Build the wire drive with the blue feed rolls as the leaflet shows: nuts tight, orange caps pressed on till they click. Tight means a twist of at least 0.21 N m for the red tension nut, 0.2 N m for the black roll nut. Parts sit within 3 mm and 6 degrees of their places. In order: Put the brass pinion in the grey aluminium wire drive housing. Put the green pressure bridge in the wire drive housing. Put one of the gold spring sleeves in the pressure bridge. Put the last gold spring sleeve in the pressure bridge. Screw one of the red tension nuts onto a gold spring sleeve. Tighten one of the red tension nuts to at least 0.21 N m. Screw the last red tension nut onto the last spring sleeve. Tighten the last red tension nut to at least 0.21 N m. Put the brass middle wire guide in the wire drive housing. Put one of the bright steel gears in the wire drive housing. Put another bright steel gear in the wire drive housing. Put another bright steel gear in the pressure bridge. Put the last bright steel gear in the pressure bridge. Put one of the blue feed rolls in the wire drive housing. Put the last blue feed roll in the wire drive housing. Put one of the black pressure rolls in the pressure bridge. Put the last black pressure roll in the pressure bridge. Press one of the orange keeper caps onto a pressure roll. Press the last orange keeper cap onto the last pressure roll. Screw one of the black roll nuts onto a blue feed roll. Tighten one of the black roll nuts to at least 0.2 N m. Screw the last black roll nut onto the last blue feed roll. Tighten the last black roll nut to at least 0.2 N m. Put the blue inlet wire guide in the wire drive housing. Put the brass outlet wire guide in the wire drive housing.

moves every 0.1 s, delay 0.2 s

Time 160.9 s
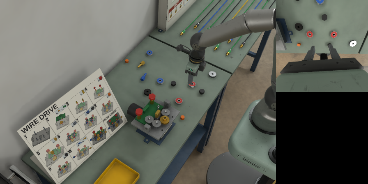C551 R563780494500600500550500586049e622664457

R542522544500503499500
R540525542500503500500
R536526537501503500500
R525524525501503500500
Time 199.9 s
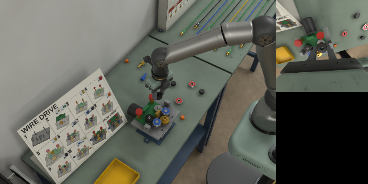C551 R518767455500600501577500564034e601671450

R500522499
R500512500
hold
hold
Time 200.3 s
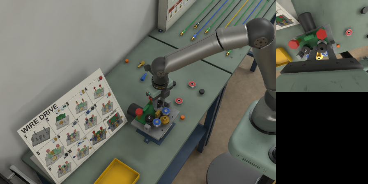C551 R519776453500600500577500564034e597673449

hold
R500500500
R500501500
hold
R500503500
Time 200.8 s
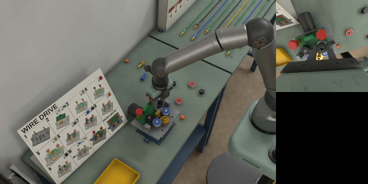C551 R519777453500600500577500564034e597673449

R500504500
R500504500
R500504500
R500504500
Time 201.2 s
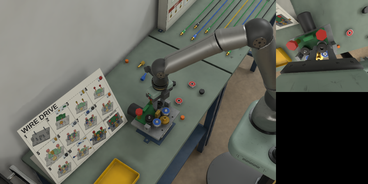C551 R519778453500600500577500564034e596673449

R500504500
R500504500
R500505500
R500505500
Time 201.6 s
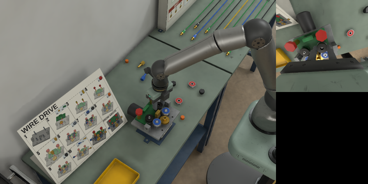C551 R519780453500600500577500564034e595674449

R500504500
R500504500
R500504500
R500503500
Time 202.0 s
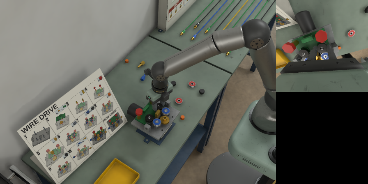C551 R519782453500600500577500564034e594674449

hold
hold
R500501500500500500510
R500501500500500500505
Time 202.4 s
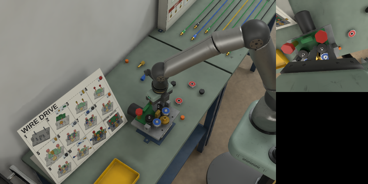C551 R519783453500600500577500564034e594674449

R500500500
hold
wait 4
R500488500
R501476500
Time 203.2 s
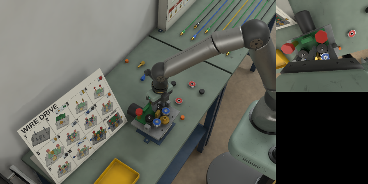C551 R519783453500600500577500564039e594674449

R504475500500497500500
R508481501500491500495
R520491503500479500500
R532499504500467500500
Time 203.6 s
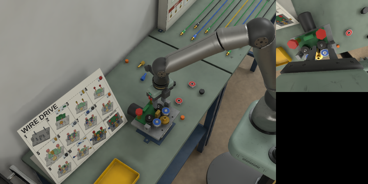C551 R519775453500600500576500565039e598672449

R538505505500461500500
R539508505500460499500
R538511505500460499500
R535513505500463500500
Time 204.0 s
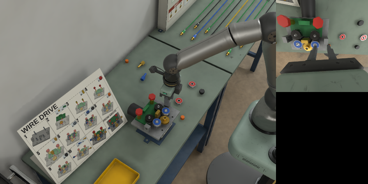C551 R532774455499600500540500592034e609667451

R525517503500475500500
R514523501500486500500
R505537501500494499500
R501547501
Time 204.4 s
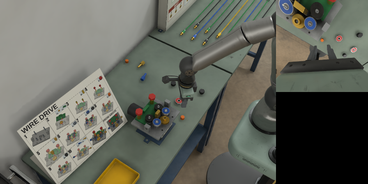C551 R547780457499600500489500599034e617665451

R499541500
R501527500
R501513500
hold
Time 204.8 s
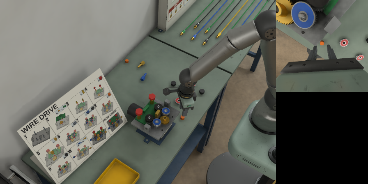C551 R548797457501600500484500599034e605669454

hold
hold
R500511500
R501521500
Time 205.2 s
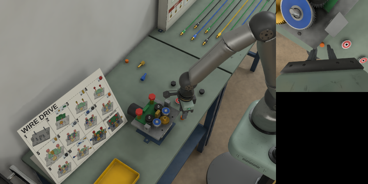C551 R548801457500600500484500599034e603670455

R500520500
R501512500
R501506500
hold
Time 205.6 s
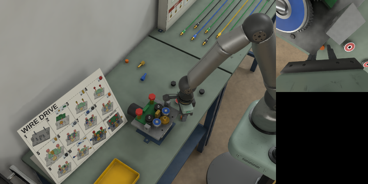C551 R548807457500600500484500599034e597673455

hold
R500500500500500500466
hold
hold
hold
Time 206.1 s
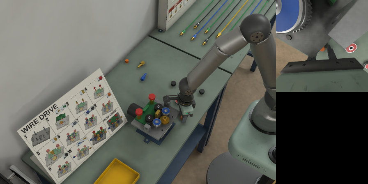C551 R548809457500600500484500599034e596674456

hold
hold
R499487500
R499471500
R500457500
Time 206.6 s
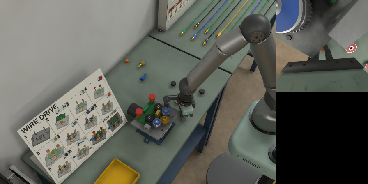C551 R548808457501600500484500599018e596674456

R500449500
R500451500
R498459499
R487469494
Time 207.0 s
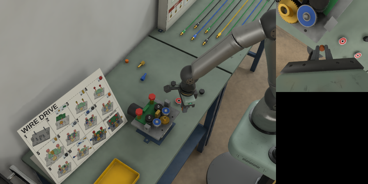C551 R548788457500600500484500599018e610667453

R475478488
R462483483
R452485479e470510496
R448489476
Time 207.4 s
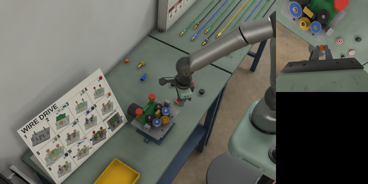C551 R540776453501600500484500599018e616665451

R448494475
R452500477
R459507481
R475513489
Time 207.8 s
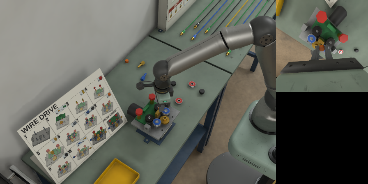C551 R518771443501600500484500599018e600671450

R490516495
R498510499500500501500
hold
hold
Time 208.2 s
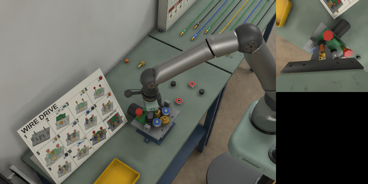C551 R508777439501600500484500599018e589678448

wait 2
R500501500
hold
R500503500
R501504500
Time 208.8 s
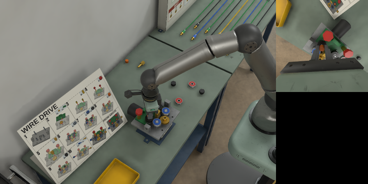C551 R508777439500600500484500599018e589678448

R500505500
R500505500
R500505500
R500505500
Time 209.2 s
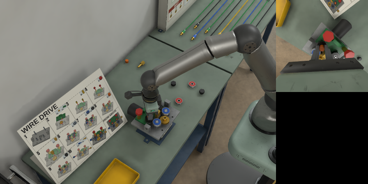C551 R508779439500600500484500599018e588678448

R500505500
R500507500
hold
hold
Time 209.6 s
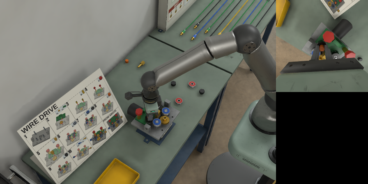C551 R508780439500600500484500599018e587679448

R500502500
R500498500
R500497500
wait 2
R500498500500500500510
R500499500500500500505
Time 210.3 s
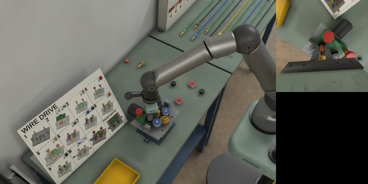C551 R508780439500600500484500599018e587679449

hold
hold
hold
hold
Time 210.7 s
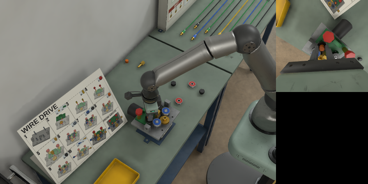C551 R508780439500600500484500599023e588679449

hold
R500489500
R499478502
R497478512500502502500
R493484526500505503511
R489491542499509504500
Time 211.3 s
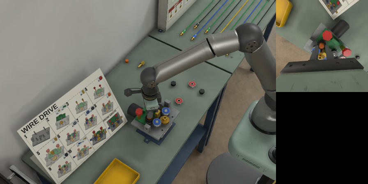C551 R508774440500600500484500599023e589677449

R485497555499511506500
R483503561500512507500
R483506560500513507500
R483508560501512506500
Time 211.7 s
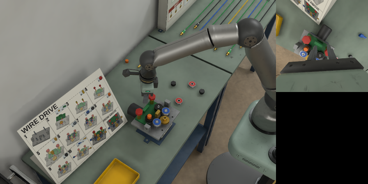C551 R503771460492600500498500600034e591677454

R484509561501512506500
R484511561501512507500
R484511560502512507500
R484512561502512507500
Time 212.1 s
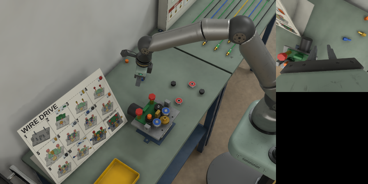C551 R496774487483598503517500598034e587681463

R484514560502512507500
R484516560502512506500
R484517559503512506500
R484519559503512506500
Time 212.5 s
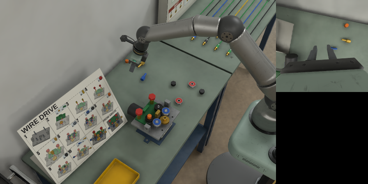C551 R489780514474596509535500594034e581688473

R485521558503512506500
R486525553503511506500
R488528546503509505500
R492526530503506503500
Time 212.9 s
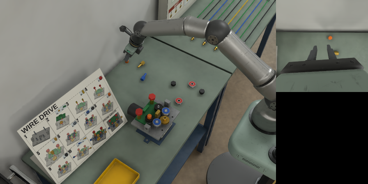C551 R482789540469593518552500586034e574702484

R495522514502503502500
R498511504
hold
hold
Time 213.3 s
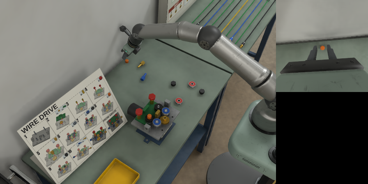C551 R480800552467592524558500581034e569714490

hold
R499511499
R499521499
R500521500
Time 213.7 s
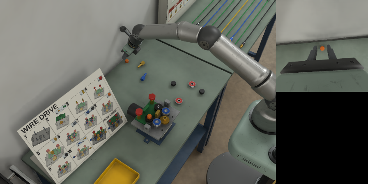C551 R480800552467591524558500581034e569714490

R500513500
R500507500
hold
hold
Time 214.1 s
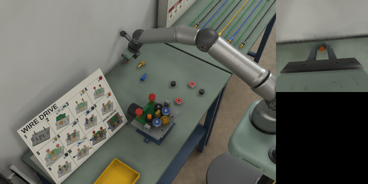C551 R479808552467591524558500581034e568718491

R500499500500500500466
hold
hold
hold
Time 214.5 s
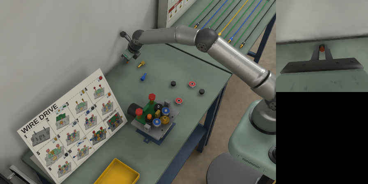C551 R479808552467591524558500581018e568718491

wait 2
R501491499
R502480495
R507470483500501500500
R512467469500503500500
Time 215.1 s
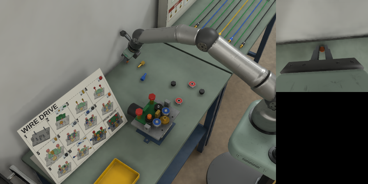C551 R480805551467591524558500581018e568717491

R517466459500504500500
R519468455500503499500
R520470453500503499500
R520472451499504499500
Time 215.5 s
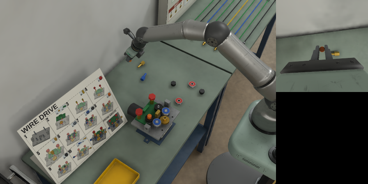C551 R485791537467591525561500579018e573701481

R520473449499505499500
R521475449500504499500
R521477448500504499500
R521478448500505500500
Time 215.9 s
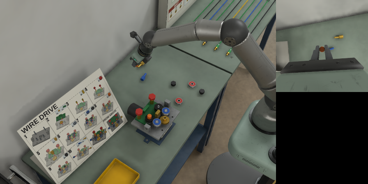C551 R494778515469591527566500575018e582685464

R521480447500505500500
R522482447500504499500
R522485447500504499500
R522487446499504499500
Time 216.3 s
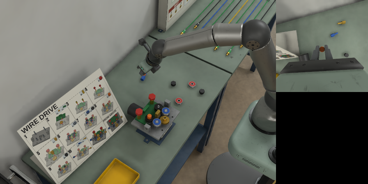C551 R503769491471591529571500571018e594674449

R522493444499504499500
R521500446500505499500
R517512455500504500500
R513523466500503500500
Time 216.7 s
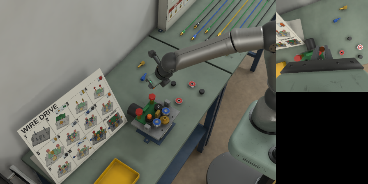C551 R513765467473591530575500566018e607668440

R508526481
R503523492
R501514499
hold
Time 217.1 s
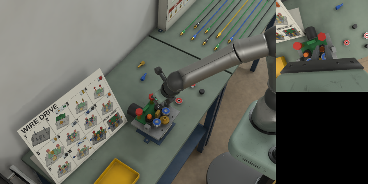C551 R518772455474591532577500563018e608669434

hold
R500500500
hold
R500501499
R500502499
